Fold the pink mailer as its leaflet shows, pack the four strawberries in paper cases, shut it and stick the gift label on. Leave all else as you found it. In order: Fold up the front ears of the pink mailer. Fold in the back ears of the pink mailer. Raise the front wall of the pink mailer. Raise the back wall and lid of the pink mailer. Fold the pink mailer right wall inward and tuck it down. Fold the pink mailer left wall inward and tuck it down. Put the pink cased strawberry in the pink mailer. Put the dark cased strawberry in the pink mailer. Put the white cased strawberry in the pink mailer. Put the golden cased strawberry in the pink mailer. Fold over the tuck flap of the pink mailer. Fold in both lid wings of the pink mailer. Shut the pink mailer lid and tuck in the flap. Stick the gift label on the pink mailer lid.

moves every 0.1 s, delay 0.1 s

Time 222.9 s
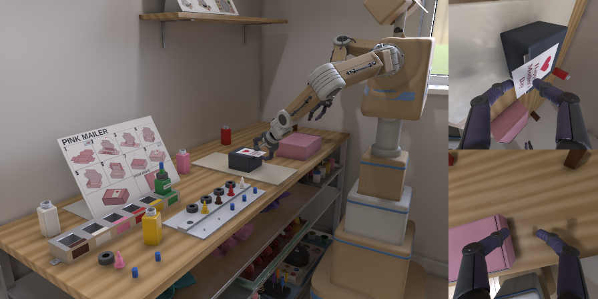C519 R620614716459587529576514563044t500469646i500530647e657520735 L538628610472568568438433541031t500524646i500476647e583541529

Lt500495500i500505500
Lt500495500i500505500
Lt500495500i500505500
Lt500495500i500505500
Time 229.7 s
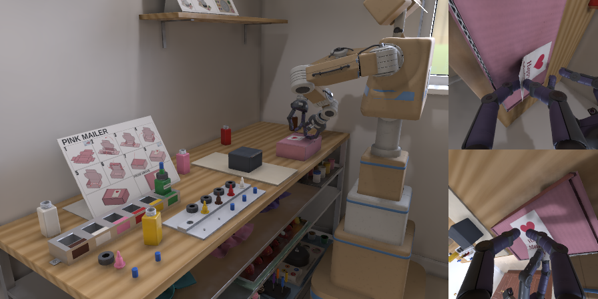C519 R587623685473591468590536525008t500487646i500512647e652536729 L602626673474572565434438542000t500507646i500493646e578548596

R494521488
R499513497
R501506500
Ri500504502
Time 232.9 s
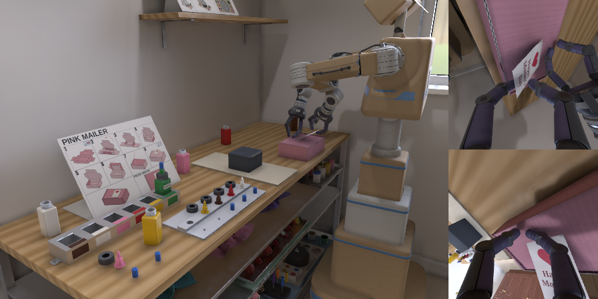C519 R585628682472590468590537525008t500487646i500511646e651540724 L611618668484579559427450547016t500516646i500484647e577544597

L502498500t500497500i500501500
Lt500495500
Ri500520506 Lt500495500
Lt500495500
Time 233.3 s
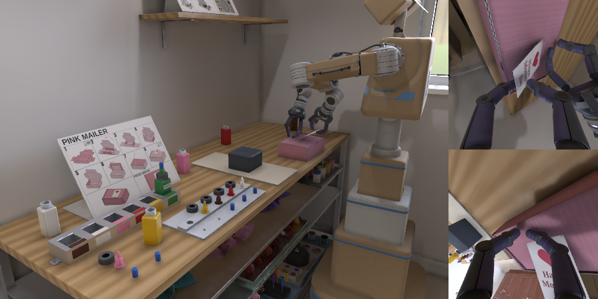C519 R585628682472590468590537525008t500487646i500512646e651540724 L611618668484579559427450547010t500512646i500485647e577544598

Lt500495500
Ri500521506 Lt500495500
Lt500499500i500502500
Lt500498499i500506498
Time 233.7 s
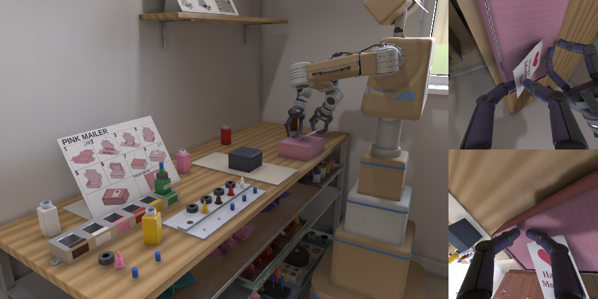C519 R585628682472590468590537525008t500487646i500512646e651540724 L611618668484579559427450547005t500507646i500485647e577544598

Lt500496497i500510496
hold
Ri500521506 Li500506498
Lt500497499i500504499
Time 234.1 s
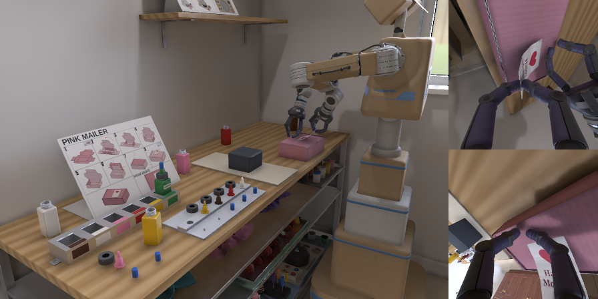C519 R585628682472590468590537525008t500487646i500512646e651540724 L611618668484579559427450547000t500505644i500491644e577544598

hold
Ri500522506
Li500504499
Lt500496499i500505499
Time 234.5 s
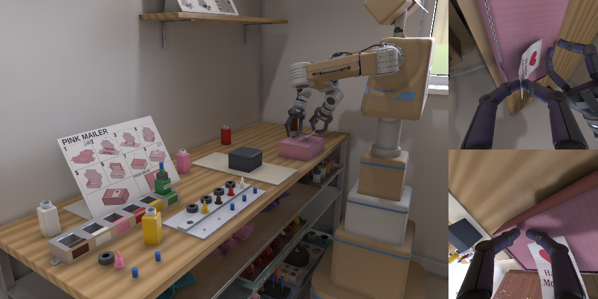C519 R585628682472590468590537525009t500487646i500512646e651540724 L611618668484579559427450547000t500505645i500491645e577544598

Li500505498
Lt500495498i500506498
hold
hold
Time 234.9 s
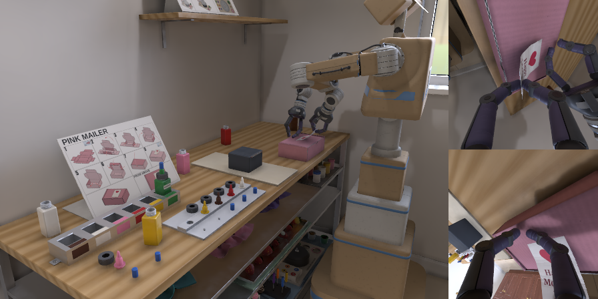C519 R585628682472590468590537525009t500487646i500512646e651540724 L611618668484579559427450547000t500505645i500491645e577544598

L497493502501500503500
Ri500522507 L494487504503501505500
L493484505504502506500
L492483504504501505500
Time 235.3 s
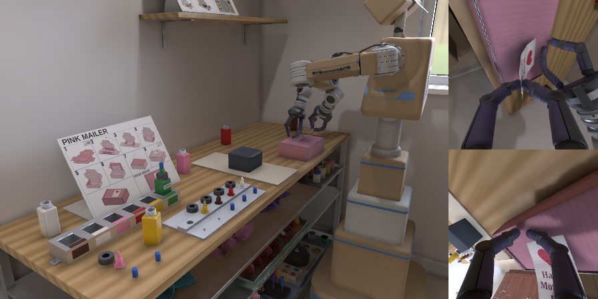C519 R585628682472590468590537525008t500487646i500512647e651540724 L608614669480576562431444546000t500505645i500491645e577542598

Ri500523506 L492482505504501505500
R504503501 L492484505503500505500
R505492502 L491489506
R510479506i500523505 L489495506501500502500e497495493
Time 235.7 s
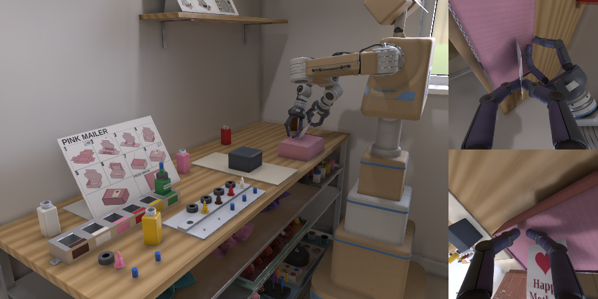C519 R585626682472591468590537525013t500487646i500517649e651539725 L604608671476572565434439544000t500505645i500491645e576538598

R521472514500501500500 L488499506
R529472521500502500500i500496498 L489500505
R523481516i500483496 L494499504
Ri500481495
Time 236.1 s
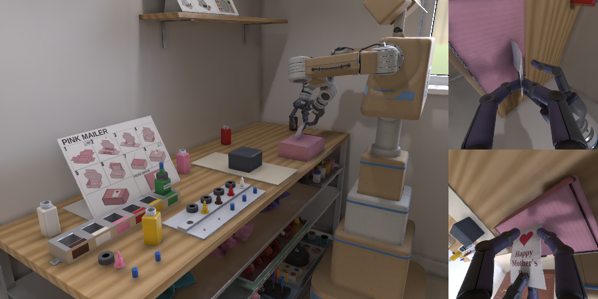C519 R593617689471590469590537523022t500487646i500526651e658533736 L599608674476572565435438544000t500505645i500491645e575538594

R503498500i500487496
L501499498
hold
hold
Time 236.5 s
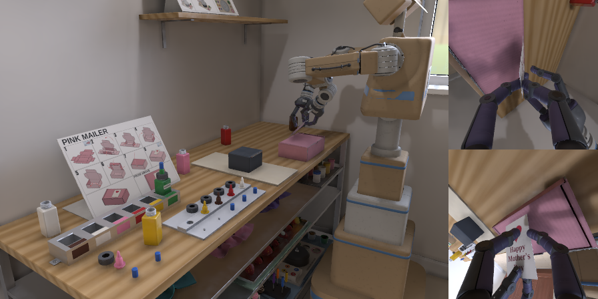C519 R594617689472591469590536523010t500487646i500513647e658533737 L599608674476571566435438544000t500505645i500491645e575538594

hold
hold
L502499500
hold
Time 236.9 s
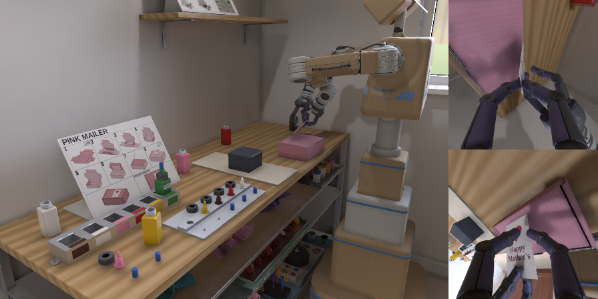C519 R594617689472591469590536523009t500487646i500513647e658533737 L599608674476571566435438544000t500505645i500491645e575538594

hold
L502498499
hold
R501499499 L503501499
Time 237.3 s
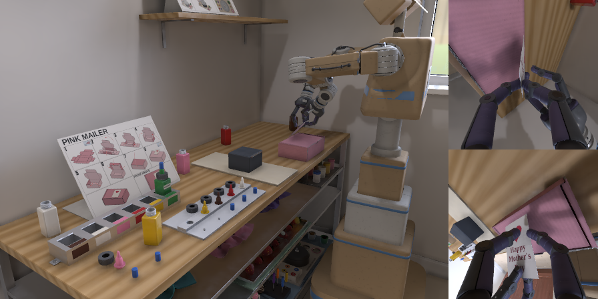C519 R594617689472591469590536523009t500487646i500513647e658533737 L600608674476571566435438544000t500505645i500491645e575538594

R501500497 L505507499
R500501496 L507512497
R500501495 L509514495
R501501496 L510516494
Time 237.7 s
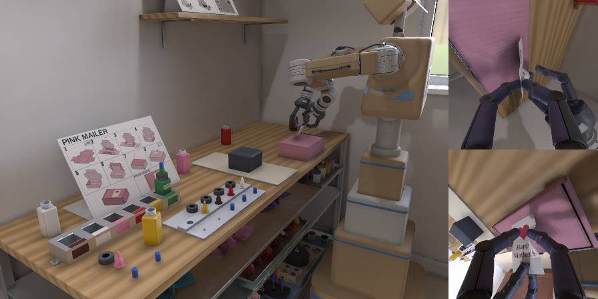C519 R593617688472591469590536523009t500487646i500513647e657533736 L602613673476572565435438544000t500505645i500491645e576542594

R501502496 L511517493
R501502496 L511518493
R500501496500501501500 L509518494
R500501495 L508517495i500507497
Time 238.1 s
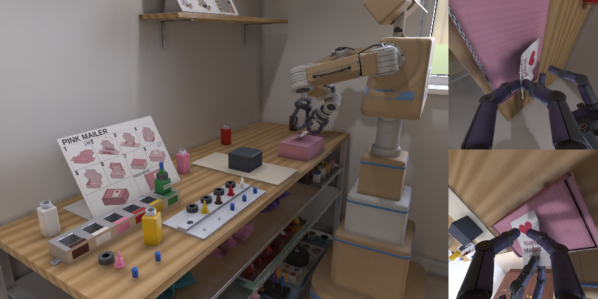C519 R593619686471591469590537523009t500487646i500513647e657534735 L606621670476572565435438544000t500505645i500491645e577549593

R501501495 L506515496
R499505492 L505512497
R496511487
R494515485
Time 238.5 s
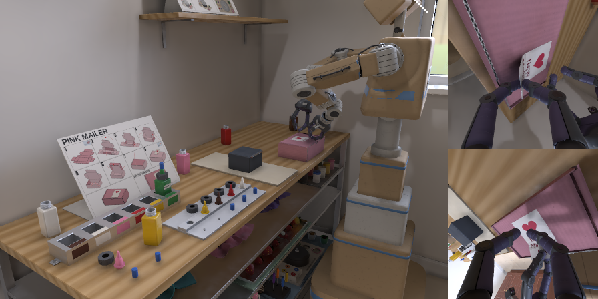C519 R592621683471590469590537523009t500487646i500513647e655536733 L607626669475572565435438544000t500505645i500491645e578551593

R495515486
R497513490
R500510496
R501508499
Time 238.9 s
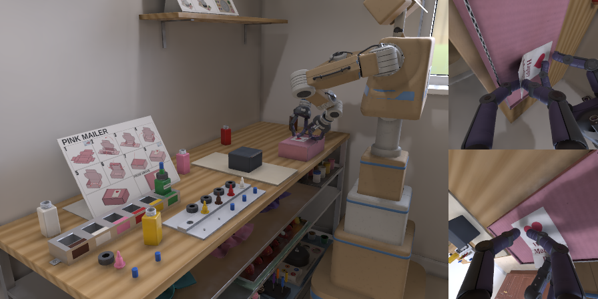C519 R590627679471590469590537523009t500487646i500513647e653540728 L607626669476571566435438544000t500505645i500491645e578551593

R501507500
R501505500
hold
Ri500506504
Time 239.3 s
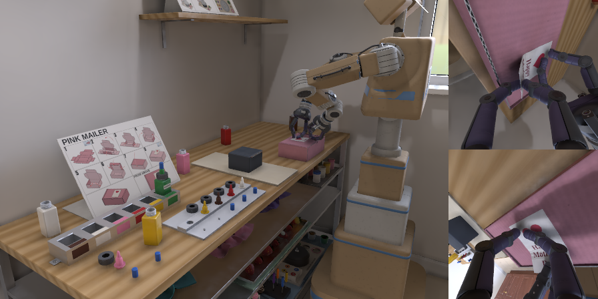C519 R591629679471590469590537523004t500487646i500507644e653542728 L607626669476571566435438544000t500505645i500491645e578551593

Ri500508504
Ri500509505
Ri500510505
Ri500511506
R501503500i500512506 Lt500498499i500504499
R501504500i500513506 Lt500501500i500501500
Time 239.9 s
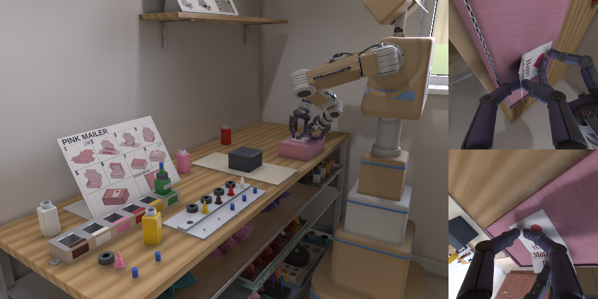C519 R590629679471590469590537523004t500487646i500508644e653541728 L607626669476571566435438544000t500505645i500491645e578551593

R501505500i500514506 L500498500t500502500i500498500
R501506500i500515506 L500497500t500504500i500495500
R501507500i500517506 L500497500500499500500t500509500i500492500e499497502
R501508500i500518507 L500497499t500509501i500491501
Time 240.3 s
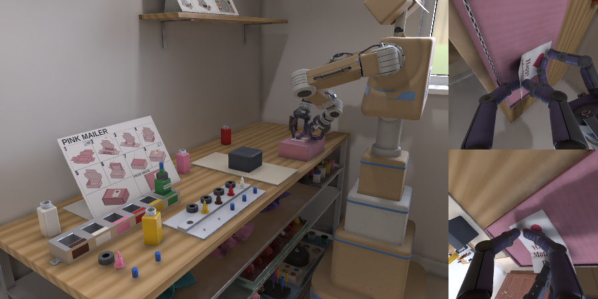C519 R590629679470590469590537522004t500487646i500507644e653542728 L607626670475572565435438544003t500508645i500488646e578551593

Ri500519507 L502498498i500492501
Ri500521508 L505498496i500494500
Ri500522508 L508498494
Ri500523508 L511497493t500501500
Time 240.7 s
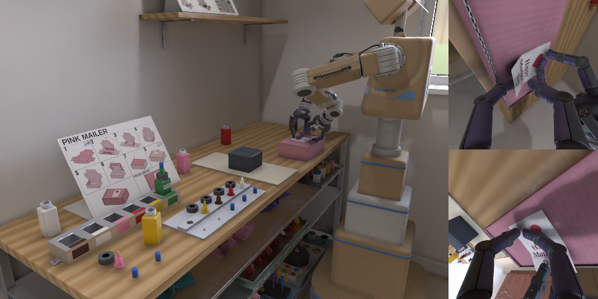C519 R591629679471590469590537523003t500487646i500507644e653542728 L607626669474571565435437543018t500516646i500481647e578551593

Ri500525508 L513497492
Ri500526508 L514496491
Ri500526508 L512497492
Ri500527508
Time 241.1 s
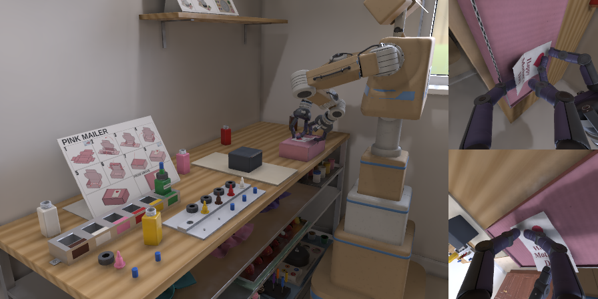C519 R591629678471590468590537523005t500487646i500509644e653542728 L610625667474571565435437543019t500516646i500481647e578552594

Ri500527508 L508498496
Ri500528509 Li500502500
Li500505500
Ri500530509
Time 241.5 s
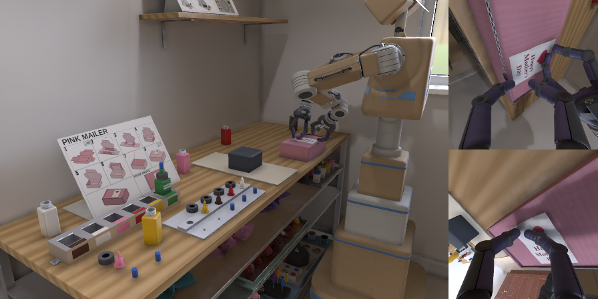C519 R590629678470590468590538522005t500487646i500509645e653542728 L612625666475571565435438543020t500516646i500480647e579553593

Ri500530508 L499499500
Ri500531508 L498500501
L498500501
Ri500532508
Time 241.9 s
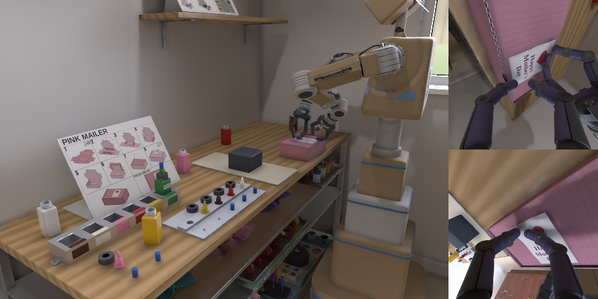C519 R590628678470590468590538522005t500487646i500509645e653542728 L611625667475572565435438543016t500516646i500484646e578552593

hold
Ri500533508
Lt500503500i500497500
R501501503i500534508 L506494497498501497500t500515500i500486500
R501489503 L513486492497501494500t500526500i500474500
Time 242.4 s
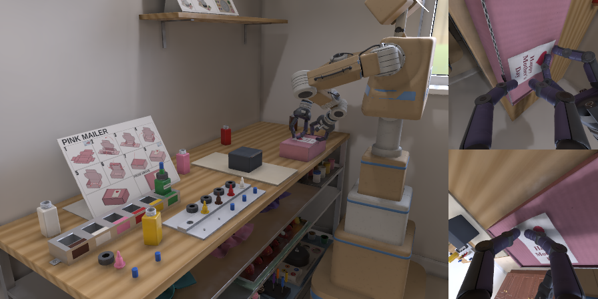C519 R590628678470590468590538522007t500487646i500511647e653541728 L612625666477572565434439544024t500521646i500480646e578553593

R501487504i500533506 L506480485496501494500
R500493503 L493479480496501496500t500513500
R500504503500501500500i500514500 L476481476497500497500
R501513502i500506500 L463485473
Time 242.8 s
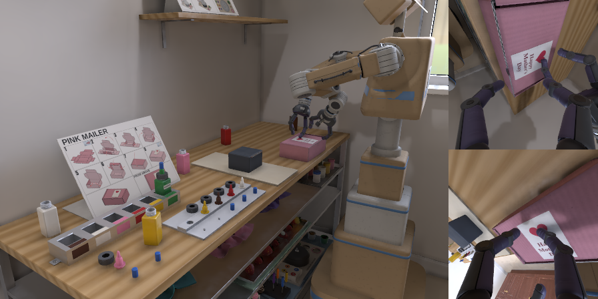C519 R589624679470590468590537522028t500487646i500532652e653539728 L609617659483577562430446548068t500543646i500458646e575550585

R501515502i500501500 L454488472
R500513501i500499500 L451490473
R498506501i500498501 L450492474
R498498501i500497501 L450495474
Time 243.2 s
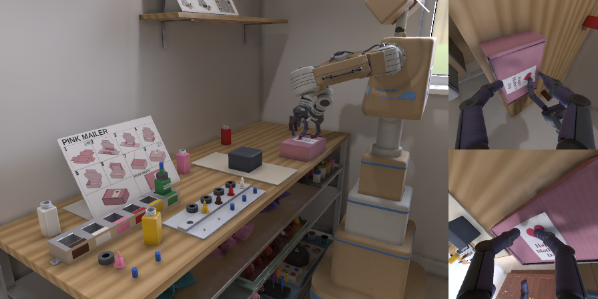C519 R590626680472591469591536522020t500487646i500524648e652540727 L590613647483577561430447548069t500543646i500458646e573544558

R511494492i500497501 L451496473
R530495480i500495500 L453496472
R532502480i500491498e505503507 L469496480
R518510490i500492498 L487497491
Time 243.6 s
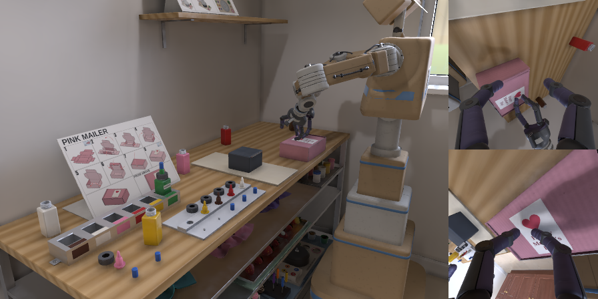C519 R597626674470590469590537521015t500487646i500519649e655540731 L571612637483577561430447548069t500543646i500458646e577540541

R505511499i500494498
hold
R500496501
R501488500i500502501 L501499500
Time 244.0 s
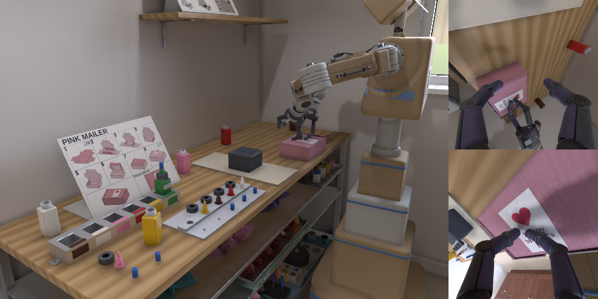C519 R598628674470590469590537521008t500487646i500511646e655541731 L570612636483577561430447548069t500543646i500458646e577540541

R511487493
R526493483
R526502483
R514511492
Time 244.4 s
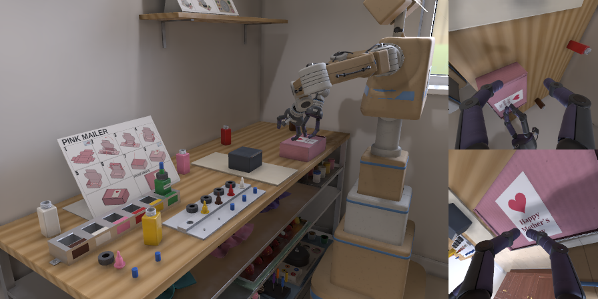C519 R605626669470590469590537521009t500487646i500512647e655541732 L570612636483577561430447547069t500543646i500458646e577540540

R504511499
hold
R501495501
R501488501
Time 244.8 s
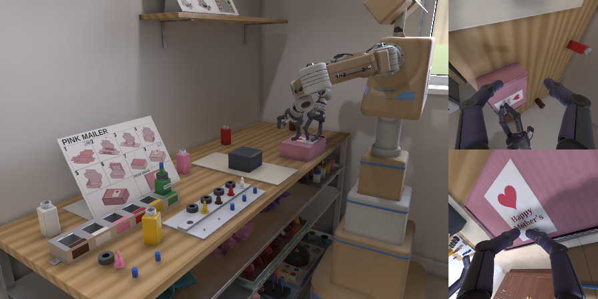C519 R606628668470590469590537522008t500487646i500512646e656542732 L570612636483577561430447547069t500543646i500458646e577540540

R501487500
hold
hold
hold
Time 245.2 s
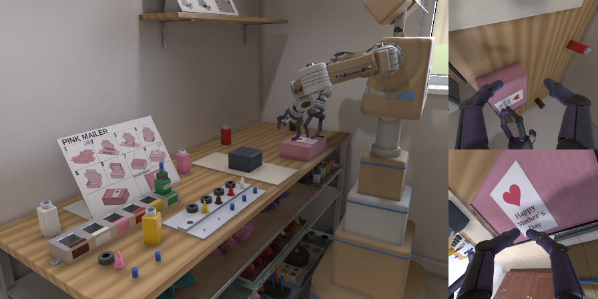C519 R606625668470590469590537522009t500487646i500512647e655541732 L570612636483577561430447547069t500543646i500458646e577540540

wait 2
R502498501 L503498500
hold
L503498500
R501499501
hold
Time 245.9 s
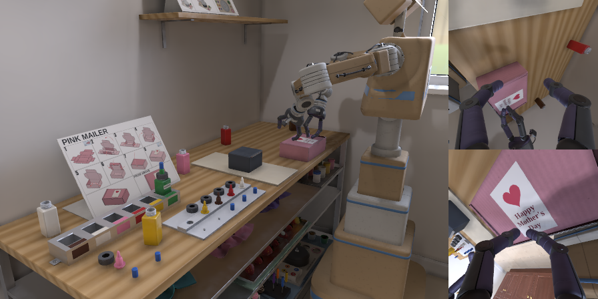C519 R606625668470590469590537522009t500487646i500512647e656540732 L571612636483577561430447547069t500543646i500458646e577540540

Rt500498500i500502500
R503489503504500498500t500486500i500514500
R506476507509499496500t500475500i500526500
R509478511512499497500t500474500i500527500
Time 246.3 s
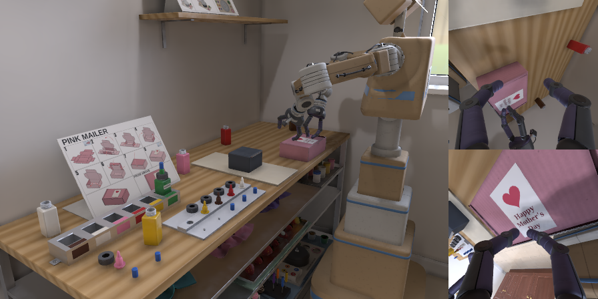C519 R606622670472592472591535523024t500479647i500519647e654536731 L571612636483577561430447547069t500543646i500458646e577540540

R513492515512499500500
R514504518511499502500
R514507520510498503500
R519507526512498504500i500502500
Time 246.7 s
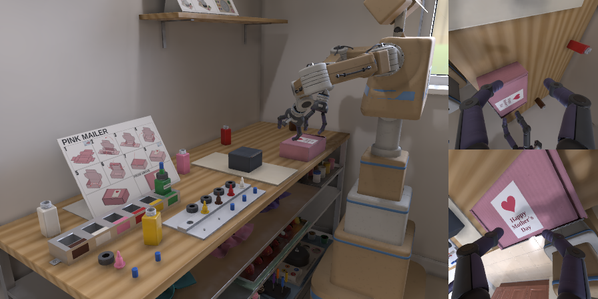C519 R611620676472595487590531530067t500457646i500541647e653532730 L571612636483577561430447547069t500543646i500458646e577540540

R524505533514498504500
R527497539508499500500e515490521
R527487541496501495500e534485541
R525477540487503492500
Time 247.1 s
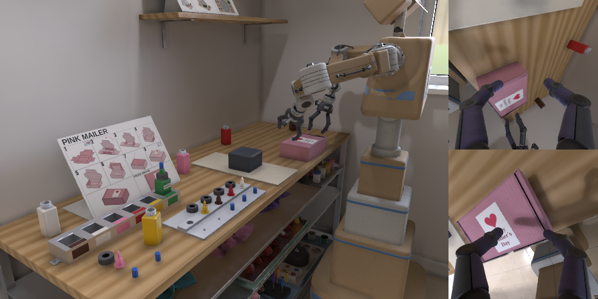C519 R620621690470595498589529535069t500457646i500543647e660528739 L571612636483577561430447547069t500543646i500458646e577540540

R525470540485504491500
R518475527488503493500
R509488511
hold
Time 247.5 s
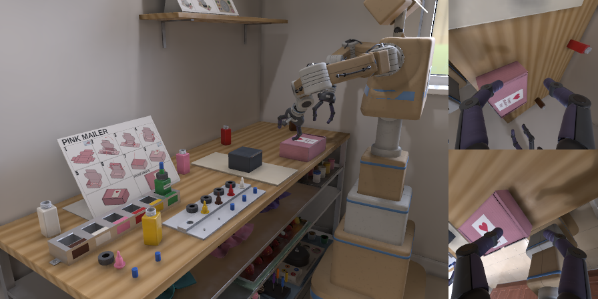C519 R628612704479596483593525526069t500457646i500543647e677524753 L571612637483577561430447548069t500543646i500458646e577540540

hold
hold
hold
hold
